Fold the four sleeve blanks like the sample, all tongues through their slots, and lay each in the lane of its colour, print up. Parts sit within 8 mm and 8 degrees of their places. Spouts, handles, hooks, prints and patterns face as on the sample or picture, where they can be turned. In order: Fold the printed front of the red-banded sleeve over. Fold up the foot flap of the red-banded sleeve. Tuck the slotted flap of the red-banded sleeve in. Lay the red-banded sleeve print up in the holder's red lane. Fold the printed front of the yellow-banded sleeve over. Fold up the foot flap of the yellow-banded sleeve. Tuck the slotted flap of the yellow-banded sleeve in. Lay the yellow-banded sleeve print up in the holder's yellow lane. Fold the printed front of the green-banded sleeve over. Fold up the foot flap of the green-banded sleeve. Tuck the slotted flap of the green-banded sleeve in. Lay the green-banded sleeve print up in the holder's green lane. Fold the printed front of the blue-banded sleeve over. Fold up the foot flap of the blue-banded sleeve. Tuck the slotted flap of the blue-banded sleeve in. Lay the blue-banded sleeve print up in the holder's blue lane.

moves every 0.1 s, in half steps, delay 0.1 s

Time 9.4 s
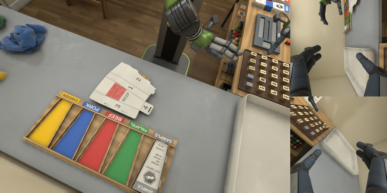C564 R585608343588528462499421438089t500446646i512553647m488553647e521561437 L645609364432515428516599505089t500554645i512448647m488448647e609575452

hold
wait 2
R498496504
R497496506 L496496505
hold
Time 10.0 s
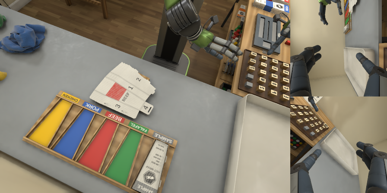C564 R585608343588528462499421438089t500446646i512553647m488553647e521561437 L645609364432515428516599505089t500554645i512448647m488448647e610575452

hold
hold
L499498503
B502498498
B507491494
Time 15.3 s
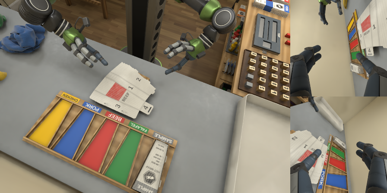C564 R470615334574529439482421441089t500446646i512553647m488553647e434567442 L533617337414515451517599501089t500554645i512448647m488448647e524581431

R499552503e499550498 L500552504e500552500
R500548504e500552500 L500548504e500552500
R500548504e500552500 L500548504e500552500
R499550503e499552498 L499550503e502552499
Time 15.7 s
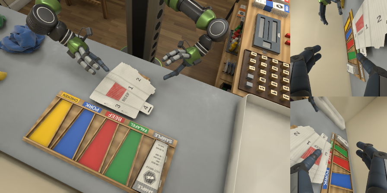C564 R470625334574529439482421441089t500446646i512553647m488553647e434576442 L533626337414515451517599501089t500554645i512448647m488448647e524590431

R499550503e499552498 L499550503e502552499
R499550503e499552498 L499550503e502552499
R499548503e499552498 L499548503e500552500
R499540503e500552500 L499540503e500552500
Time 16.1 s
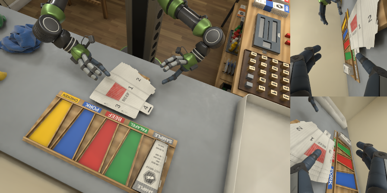C564 R470634334574529439482421441089t500446646i512553647m488553647e434585442 L533635337414515451517599501089t500554645i512448647m488448647e524599431

R499526503e500542500 L499526503e500542500
hold
hold
hold
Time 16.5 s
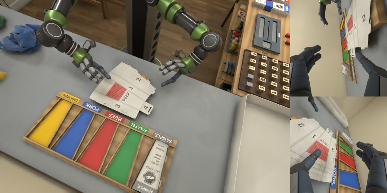C564 R469638334574529439482421441089t500446646i512553647m488553647e434593442 L533640337414515451517599501089t500554645i512448647m488448647e523606432

hold
R511510496 L497518499503500501500
R525520488 L492538498507498500500
R541534478500498500500 L488560495512498500500
R547540473 L485570495513498499500
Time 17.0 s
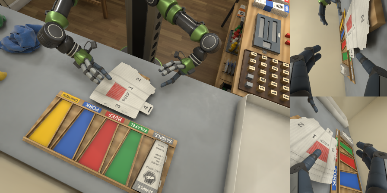C564 R471640333574529439481421441089t500446646i512553647m488553647e435592441 L532642337414516451517599502089t500554645i512448647m488448647e524606431

R543542475500498500500 L479556496512498500500
R536538479 L474534499510498501500
R521530488 L475512501506498503500
R511522496 L478502501505500504500
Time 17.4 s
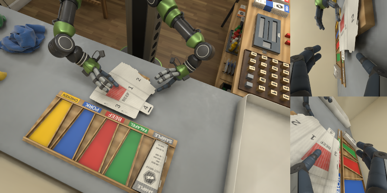C564 R479647328575528440482422441089t500446646i512553647m488553647e437586432 L529652336415519451516598509089t500554645i512448647m488448647e525606430

L488490503504496507500
R502506503 L497480502505494509500
Rt500497500 L502466499508486514500
L501454497512480521500
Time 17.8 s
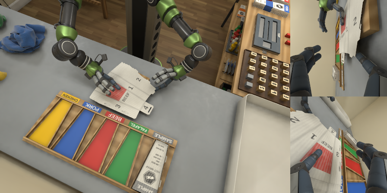C564 R480650327575528440482422441087t500449646i512553647m488553647e437583429 L527651336415517450512598513089t500554645i512448647m488448647e525606431

Rt500495500 L494448494515476526500
L488446491518474531500
Rt500494499 L481448488521474532500
Rt500494499 L478454485525474534500
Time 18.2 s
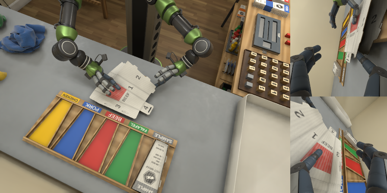C564 R480650327575529440482422440087t500449646i512553647m488553647e437583428 L526643334420511440497598521090t500555645i512448647m488448647e523606434

Rt500493499 L472460484528476532500t500499501
Rt500493499 L469468483531478533500
Rt500492499 L465474484532482530500
L463482485533484529500
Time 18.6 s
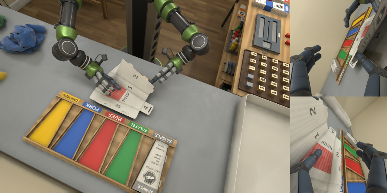C564 R480650327575528440482422440087t500448646i512553647m488553647e437583428 L522636331429506430474590535090t500555646i512448647m488448647e522605437

Rt500492499 L461486486537486527500
L462492487538486526500
Rt500491499 L462494487539486523500
L461498486541484522500
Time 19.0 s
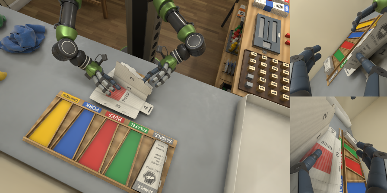C564 R480650327575528440482422441088t500448646i512553647m488553647e437583428 L516634328434510426456575549089t500554646i512448647m488448647e522605438

L461500486542484520500
Rt500491499 L461504486543484519500
L463506485542484517500t500500499
Rt500490498 L463510485541484515500
